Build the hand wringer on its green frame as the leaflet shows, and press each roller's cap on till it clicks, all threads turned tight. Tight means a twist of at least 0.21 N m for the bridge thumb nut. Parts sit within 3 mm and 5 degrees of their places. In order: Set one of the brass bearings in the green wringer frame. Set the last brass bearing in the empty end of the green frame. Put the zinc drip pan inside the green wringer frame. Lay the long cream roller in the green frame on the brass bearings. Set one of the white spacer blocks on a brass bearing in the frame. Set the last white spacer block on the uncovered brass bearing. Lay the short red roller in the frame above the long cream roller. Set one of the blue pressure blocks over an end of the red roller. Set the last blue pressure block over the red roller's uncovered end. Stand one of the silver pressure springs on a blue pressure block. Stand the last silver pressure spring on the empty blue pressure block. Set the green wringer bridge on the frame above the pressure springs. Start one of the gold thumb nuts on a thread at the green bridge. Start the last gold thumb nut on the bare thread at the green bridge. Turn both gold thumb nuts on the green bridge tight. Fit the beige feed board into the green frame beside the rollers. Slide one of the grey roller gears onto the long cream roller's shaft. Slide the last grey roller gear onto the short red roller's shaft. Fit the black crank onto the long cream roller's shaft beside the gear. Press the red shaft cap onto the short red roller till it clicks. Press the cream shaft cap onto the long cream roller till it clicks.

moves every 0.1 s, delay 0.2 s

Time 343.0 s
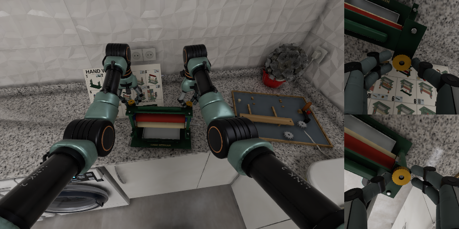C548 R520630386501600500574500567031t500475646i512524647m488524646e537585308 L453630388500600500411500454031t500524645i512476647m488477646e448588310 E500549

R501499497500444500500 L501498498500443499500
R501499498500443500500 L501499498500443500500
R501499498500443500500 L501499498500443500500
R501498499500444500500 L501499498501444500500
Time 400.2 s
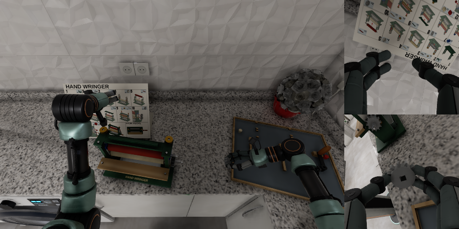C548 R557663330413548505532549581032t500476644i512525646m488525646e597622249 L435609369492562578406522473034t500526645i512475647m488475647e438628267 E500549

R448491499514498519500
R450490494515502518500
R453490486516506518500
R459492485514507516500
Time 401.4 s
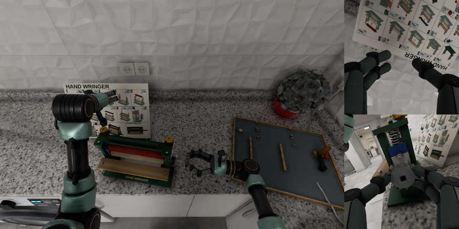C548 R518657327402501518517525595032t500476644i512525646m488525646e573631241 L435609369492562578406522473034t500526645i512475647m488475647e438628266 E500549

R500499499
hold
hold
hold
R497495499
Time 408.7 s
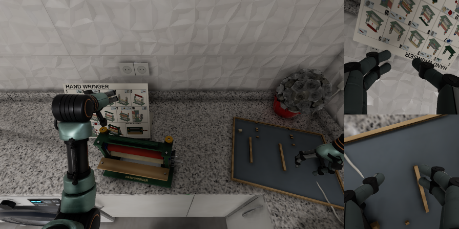C548 R649666323480598492412485544055t500463645i512535646m488536646e623597259 L435609369492562578406522473034t500526645i512475647m488475647e437628267 E500549

R537500498506490489500
R523500498504494492500
R511499498502497495500
hold
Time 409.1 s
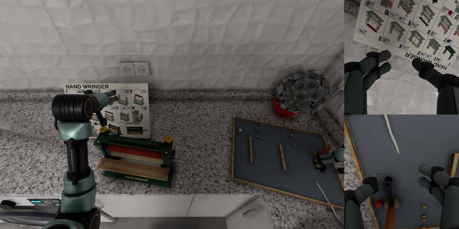C548 R668667323497600499404497528055t500463645i512535646m488536646e625594259 L435608369492562578406522473034t500526645i512475647m488475647e437628267 E500549

hold
R498499499
hold
hold
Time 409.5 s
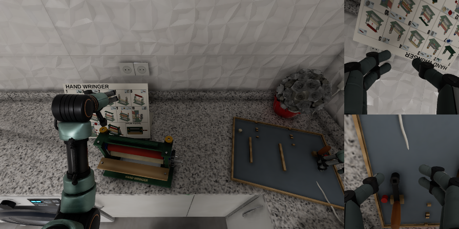C548 R670667323500600500404500527055t500463645i512535646m488536646e625594258 L435609369492562578406522473034t500526645i512475647m488475647e437628267 E500549

hold
R497498500
hold
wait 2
B503497500
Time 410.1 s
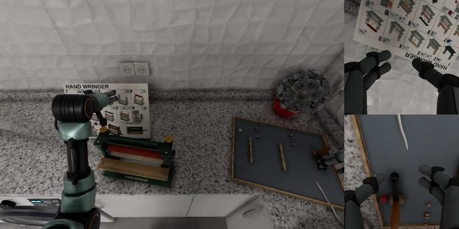C548 R670667323500600500404500527055t500463645i512535646m488536646e625594258 L435609369492562578406522473034t500526645i512475647m488475647e437628267 E500549

B510489500
R500499499 B519480500
B522478500
B515484500
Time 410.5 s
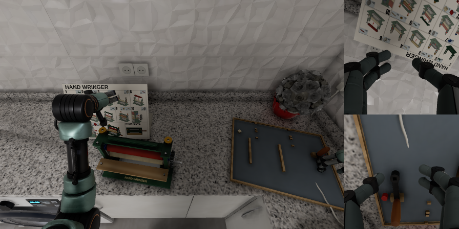C548 R671666324501600500404501527055t500463645i512535646m488536646e627594261 L435608370492562578406522473034t500526645i512475647m488475647e440628269 E500549

hold
hold
hold
hold
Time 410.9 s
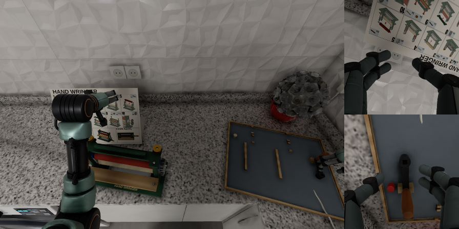C548 R669667322500600500404500527055t500463645i512535646m488536646e624594256 L434608368492562578406521473034t500526645i512475647m488475647e435628265 E500549

hold
hold
hold
hold
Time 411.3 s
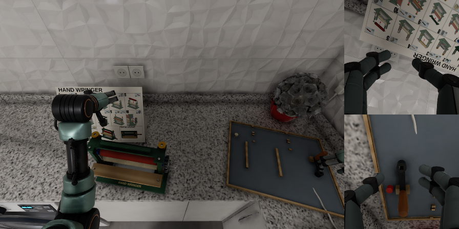C548 R670667323500600500404500527055t500463645i512535646m488536646e625594259 L435609369492562578406522473034t500526645i512475647m488475647e437628267 E500549

hold
hold
R496495496t500504500i500496500m500496500 L497499497
R496497498t500512500i500489500m500488500
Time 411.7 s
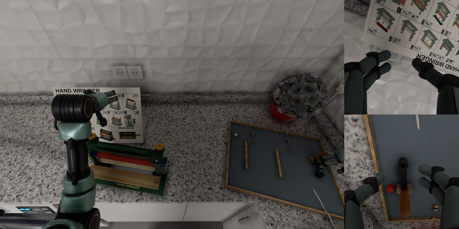C548 R670667323500600500404500527055t500463645i512535646m488536646e625594258 L435608369492562578406522473034t500526645i512475647m488475647e437628267 E500549

R498498499t500506500i500495500m500495500
Rt500501500
Rt500504500i500495500m500495500 L499499499
Rt500511498i500492499m500492499
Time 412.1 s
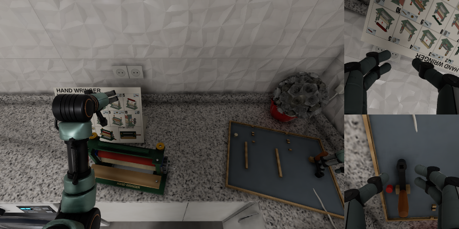C548 R669666323500600500404500527042t500470645i512529647m488529646e626594257 L435609369492562578406522473034t500526645i512475647m488475647e437628266 E500549

Rt500502500i500497500m500497500
Rt500505499i500495499m500496499
Rt500498501i500500501m500500501
R500498499
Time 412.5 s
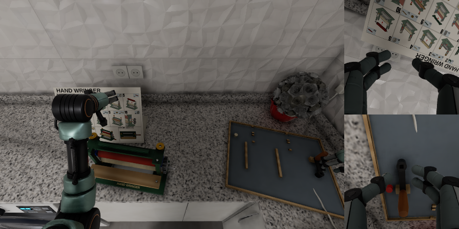C548 R669666323500600500404500527032t500475645i512524646m488524646e626594257 L435608369492562578406522473034t500526645i512475647m488475647e437628267 E500549

hold
hold
hold
R499504499
R499512499
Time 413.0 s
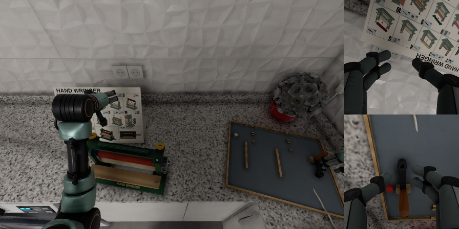C548 R669666323500600500404500527032t500475645i512524647m488524647e626593257 L435608369492562578406522473034t500526645i512475647m488475647e437628267 E500549

R499520500
R500524500
R499524500
R499519499
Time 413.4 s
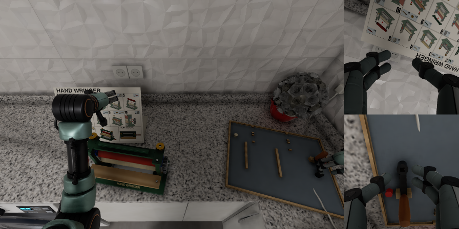C548 R670675323500600500404500527032t500475645i512524647m488524647e623597261 L435608369492562578406522473034t500526645i512475647m488475647e437628267 E500549

R499515498501500499500
R499511498
R499506498
hold
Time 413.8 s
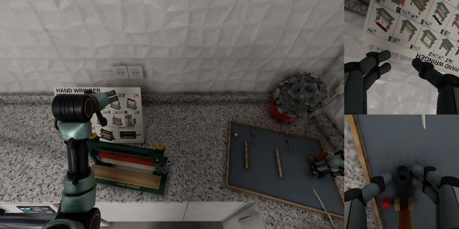C548 R670682323500600501404500527032t500475645i512524647m488524647e620598265 L435608369492562578406522473034t500526645i512475647m488475647e437628267 E500549

hold
hold
Rt500508500i500491499m500491499
Rt500511500i500487499m500487499
Rt500512500
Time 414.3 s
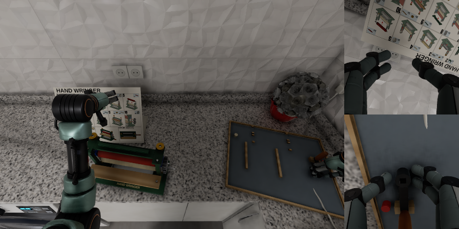C548 R670682323500600501404500527025t500478645i512520647m488520647e620599265 L435609369492562578406522473034t500526645i512475647m488475647e437628267 E500549

Rt500506498i500495499m500495499
Rt500514493i500491495m500490495
Rt500522488i500484492m500483492
R499493499t500523487i500482491m500481491
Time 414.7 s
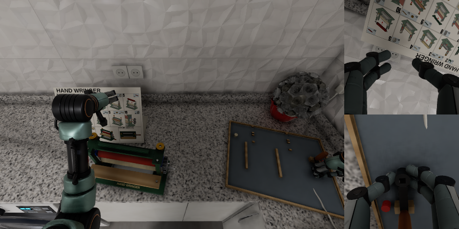C548 R670682323500600501404500527014t500484645i512515646m488515646e620599265 L435608369492562578406522473034t500526645i512475647m488475647e437628267 E500549

R499484499t500524488i500482492m500480491
R494474499500501501500t500523489i500482493
R486468499498502504500
R472470499497505508500
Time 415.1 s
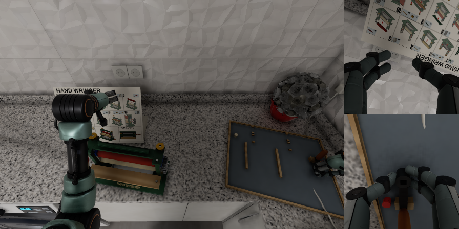C548 R669677323500600500404500527012t500485644i512514645m488515646e622598261 L435608369492562578406522473034t500526645i512475647m488475647e437628266 E500549

R458480500495508513500
R448488499493510515500
R445492500493510516500
R445492499493510516500
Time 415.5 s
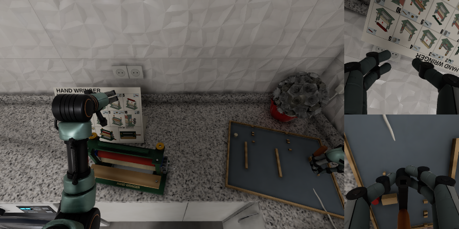C548 R650668323481598493409485539012t500485644i512513645m488515646e623597259 L435608369492562578406522473034t500526645i512475647m488475647e437628267 E500549

R445492499493510516500
R445491498492510515500
R445491498492510515500
R445492499492510516500
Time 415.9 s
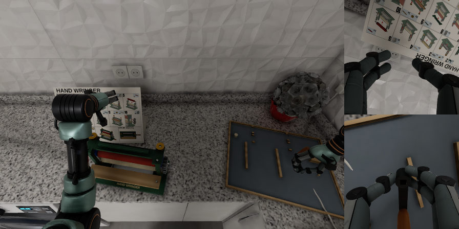C548 R631665323462592488419473552012t500485644i512513645m488515646e621600258 L435608369492562578406522473034t500526645i512475647m488475647e437628267 E500549

R445493499492510515500
R444493499491510515500
R446493498491510515500
R445493498491510516500
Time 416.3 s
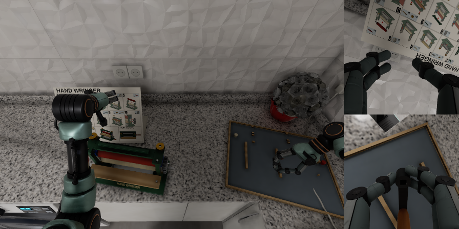C548 R604662323439577483437464569012t500485644i512513645m488515646e617606257 L435609369492562578406522473034t500526645i512475647m488475647e438628267 E500549

R446493498491509515500
R445494498491509515500
R446496498491510514500
R445496498490510515500
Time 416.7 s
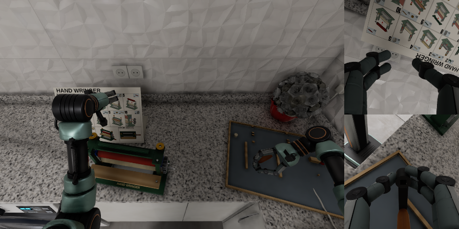C548 R581660322422560484455463581012t500485644i512513645m488515646e611612255 L435608369492562578406522473034t500526645i512475647m488475647e438628267 E500549

R445497497489510515500
R445498497489510515500
R445501496489511515500
R446502496489511514500
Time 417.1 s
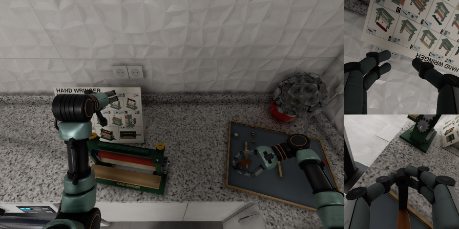C548 R558659322409539488475469592012t500485644i512513645m488515646e601620252 L435608369492562578406522473034t500526645i512475647m488475647e438628267 E500549

R447504495489511514500
R446504495489511514500
R446506495488512514500
R447506493488513514500
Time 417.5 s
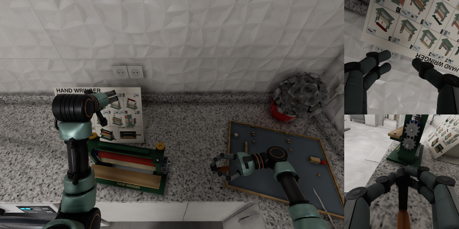C548 R539660321402521497493480598012t500485644i512513645m488515646e588627246 L435608369492562578406522473034t500526645i512475647m488475647e438628267 E500549

R449506490488515514500
R456504491490513511500t500522489i500483493m500479490
R467502495494507506500
R481500500498503502500
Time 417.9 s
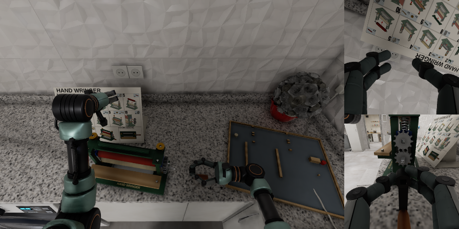C548 R518662318401502514514498599012t500485644i512513645m488515646e573631236 L435609369492562578406522473034t500526645i512475647m488475647e438628267 E500549

R492500501
hold
hold
hold
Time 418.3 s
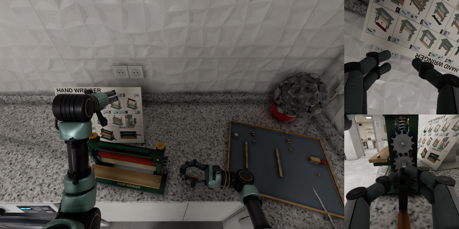C548 R513663319401501517517500599012t500485644i512513645m488515646e568632235 L435609369492562578406522473034t500526645i512475647m488475647e438628267 E500549

hold
R500499498
R501500498
hold
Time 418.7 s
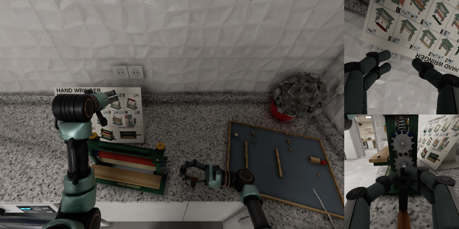C548 R513663319401501517517500599012t500485644i512513645m488515646e568632235 L435608369492562578406522473034t500526645i512475647m488475647e438628267 E500549

R501500499
hold
hold
R496498501501501498500
R493497502502502496500
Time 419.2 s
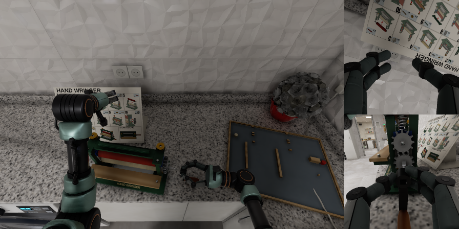C548 R513663318401501517517500599012t500485644i512513645m488515646e569632235 L435609369492562578406522473034t500526645i512475647m488475647e438628267 E500549

R490497502501503496500
R489498502
R492498501500501499500
hold
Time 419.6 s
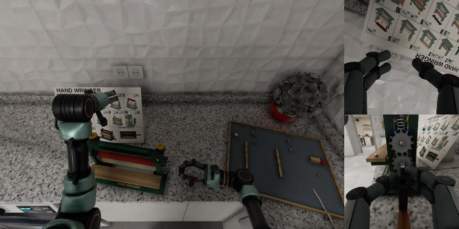C548 R510663320402505520520498598012t500485644i512513645m488515646e566632233 L435609369492562578406522473034t500526645i512475647m488475647e438628267 E500549

hold
hold
R499499499
R497499499
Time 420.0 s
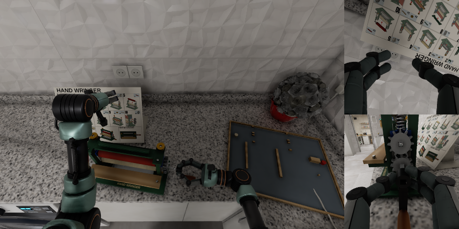C548 R509662320402505520520498598012t500485644i512513645m488515646e565632233 L435609369492562578406522473034t500526645i512475647m488475647e438628267 E500549

R495499500
R494499500
R493500500
R494500500
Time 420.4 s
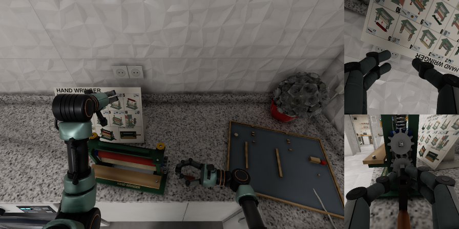C548 R508662320402505520520498598012t500485644i512513645m488515646e564632234 L435609369492562578406522473034t500526645i512475647m488475647e438628267 E500549

R494499500
R494498500
R494499500
R494499500
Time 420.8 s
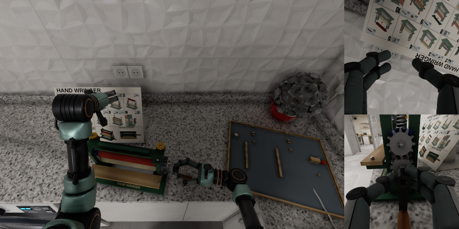C548 R505663321402505520520498598012t500485644i512513645m488515646e561632234 L435609369492562578406522473034t500526645i512475647m488475647e438628267 E500549

R494499500
R494499500
R494499500
R495499500
